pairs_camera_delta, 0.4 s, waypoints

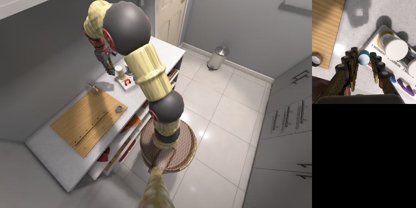R -317 -238 783, -1 46 89, 21 -87 45, 25. Base. Camera 795, 0 -45 -89

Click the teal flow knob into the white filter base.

position x=+128 y=-57 z=+56 rotation rx=+0.6 ry=-10.1 rz=-20.3 grip=-8 | base forward=+0 left=+0 turn_left=+0.0
